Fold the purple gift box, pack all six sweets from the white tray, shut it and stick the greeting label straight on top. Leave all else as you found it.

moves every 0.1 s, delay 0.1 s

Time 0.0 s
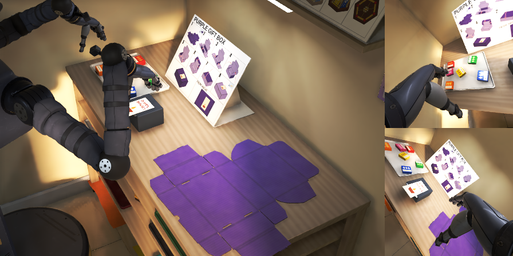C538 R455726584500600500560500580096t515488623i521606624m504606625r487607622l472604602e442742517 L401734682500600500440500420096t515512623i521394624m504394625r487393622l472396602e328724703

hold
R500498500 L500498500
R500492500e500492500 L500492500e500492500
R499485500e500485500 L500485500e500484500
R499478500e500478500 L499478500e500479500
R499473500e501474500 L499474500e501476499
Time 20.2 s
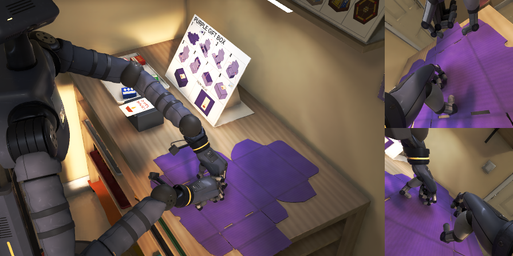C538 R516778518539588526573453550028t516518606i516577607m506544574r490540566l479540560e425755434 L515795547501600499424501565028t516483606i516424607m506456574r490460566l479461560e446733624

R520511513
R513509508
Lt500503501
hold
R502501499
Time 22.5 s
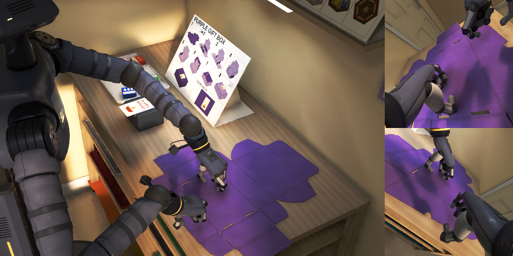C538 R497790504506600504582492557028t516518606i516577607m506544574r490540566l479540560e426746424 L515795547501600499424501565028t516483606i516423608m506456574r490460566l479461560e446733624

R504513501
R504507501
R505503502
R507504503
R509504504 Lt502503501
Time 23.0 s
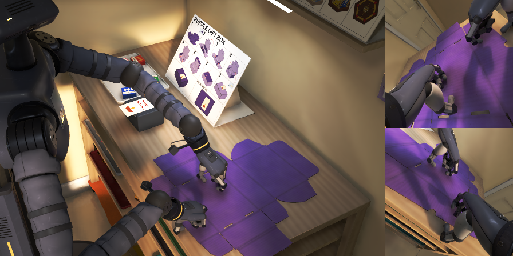C538 R497795504506600504582493557028t516518606i516577607m506544574r490540566l479540560e425748426 L515795547501600499424501565028t516482606i516423608m506456574r490460566l479461560e446733623

R508503504
R507503503501500499500
R506501502505500493500t500501500
R504498501509500488500 Li499496502
R503496501511500485500t500503499
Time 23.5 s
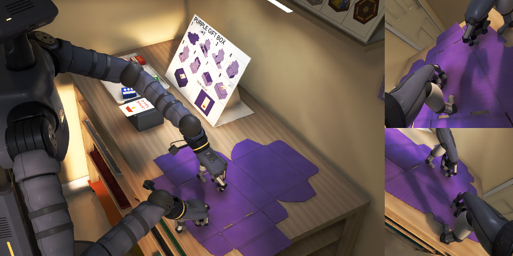C538 R499795505509599506581489557030t516515607i516577607m506544574r490540566l479540560e425748427 L515795547501600499424501566028t516482607i516423608m506456574r490460566l479461560e446733623

R503495501512500484500 Li499497502
R502494501512500483500t500504498
R502493501511500485500
R502493502507500490500t500505498 Lt503503500
R504494502
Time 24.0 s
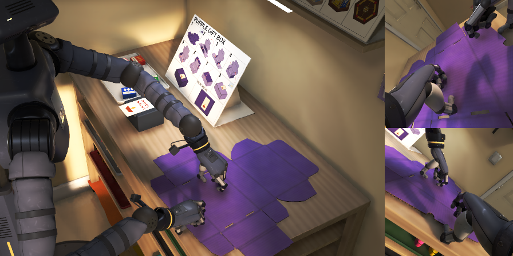C538 R499791505535591524574458552029t516516607i516577607m506544574r490540566l479540560e410750424 L515795547501600499424501565028t516483607i516423608m506456574r490460566l479461560e446733623

R505491503 Li500498502
R505487504
R506484504
R507482505
R509482506t501502498
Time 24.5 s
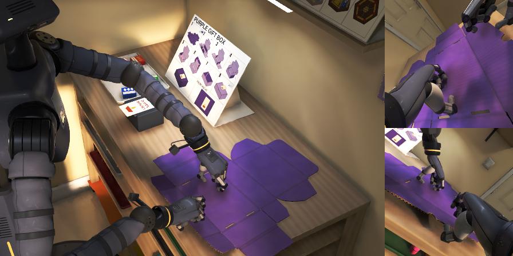C538 R500787506538589526572454551027t515518607i516577607m506544574r490540566l479540560e409750424 L515795547501600499425501566028t516483606i516423608m506456574r490460566l479461560e446733624

R510484507
R511487507t501502498 Lt502503501i499499502
R511491508
R512494509
R514496510t501500499
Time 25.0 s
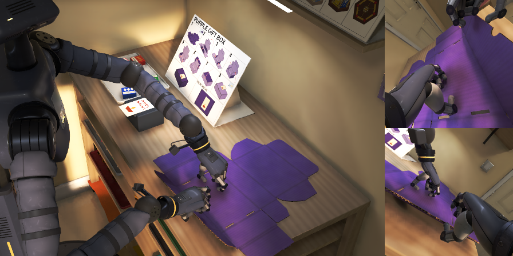C538 R504779509538589526572453551026t516519606i516577607m506544574r490540566l479540560e415749424 L515795547501600499425501566028t516483606i516423608m506456574r490460566l479461560e446733624

R515499510
R516501511t501499500 Li500499501
R520501513t500498500e518505511
R523500515 Li500500501
R525502516
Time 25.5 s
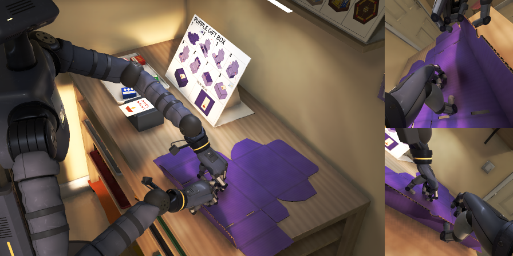C538 R511778514538589526572453551027t517518606i516577607m506544574r490540566l479540560e422752429 L515795547501600499424501565028t516483606i516423608m506456574r490460566l479461560e446733623

R525505516
R524509515t499499499
R522511514
R515509509 Lt503503501
Rt498499499
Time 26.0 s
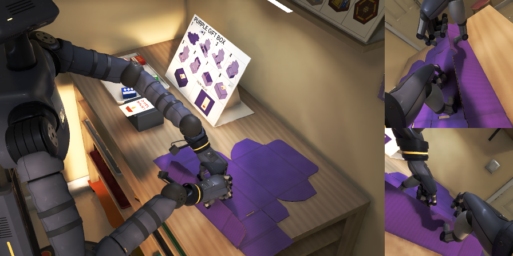C538 R522780521538589526572454551028t517517606i516577607m506544574r490540566l479540560e432755438 L515795547501600499424501565028t516483606i516423608m506456574r490460566l479461560e446733623

Li500501502
hold
R502502500t499498500 Li500501501
R500502499498500503500
R498501497496500506500t499496501i500502501
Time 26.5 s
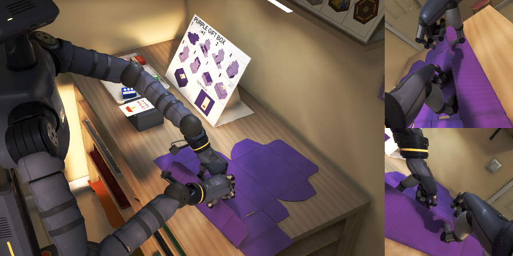C538 R523781522538589526573454551028t515517606i516577607m506544574r490540566l479540560e433756439 L515795547501600499424501566029t516483607i516423608m506456574r490460566l479461560e446733623

R495501495493499510500
R493501494491499514500t500495503i499504503 Lt503502500
R492500493490500515500t500496503 Li500501501
R491500494489499515500t499495505i499503505
R491500494489499515500
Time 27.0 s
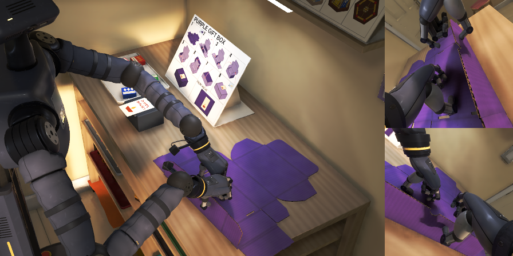C538 R518781519518597513580478556036t515511610i515581610m506544574r490540566l479540560e439750437 L515795547501600499424501566028t516483606i516423608m506456574r490460566l479461560e446733623

R492500493489499515500t499496505i500503505 Lt503502501
R492501493490500515500t499496505
R492501493491500513500t501503500i501496495 Li500502501
R490502492498500503500i501495493
R488504491506499493500t501504499i501492493
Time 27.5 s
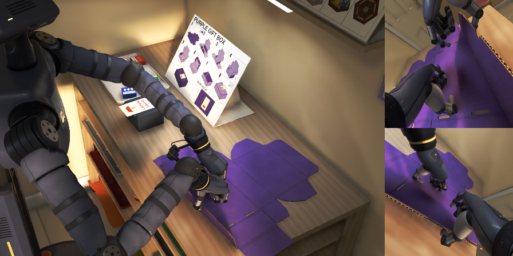C538 R512780514495600496581507558039t514508615i515581612m506544574r490540566l479540560e448745439 L515795547501600499425501566028t516483607i516423608m506456574r490460566l479461560e446733623

R487505489510500487500i501489497 Lt502501501
R489504490510500487500t500501500i500495500
R493503494506500492500t501510494i501496498m500500499r500500499l500500499
Rt501503495i501497500m500500499r500501500l500499500
Rt502509493i501496499m499500500r500500501 Lt501502501
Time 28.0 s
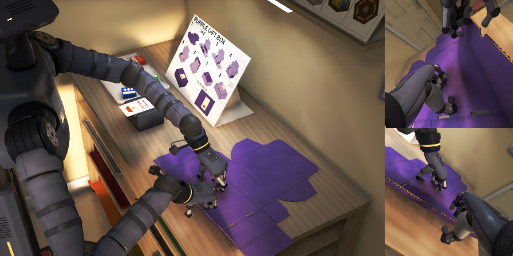C538 R506782511513599509580484558027t515515611i517571607m506544574r490540566l478539559e434745428 L515795547501600499424501565028t516483607i516423608m506456574r490460566l479461560e446733623

Rt501501496i500496500m500500501r500500501
R502502500t500502497i500495500 Li500502501
Rt500504499
Rt500504500i500496501
Ri501495500 Lt500501501
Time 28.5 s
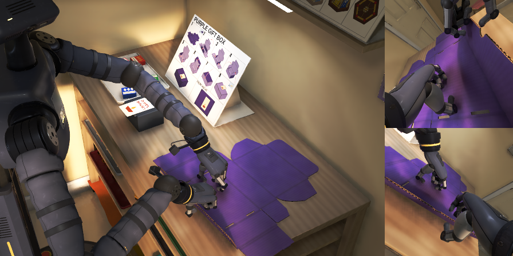C538 R506782511513599509580485558018t516521606i518565608m506544575r490540567l478539560e434745428 L515795547501600499424501565028t516483607i516423608m506456574r490460566l479461560e446733623

Rt501505500i501495500
Rt501505500i501495500
Rt501505500i500495500 Li500502501
Rt500505500i500495500
Rt500505500i500495500
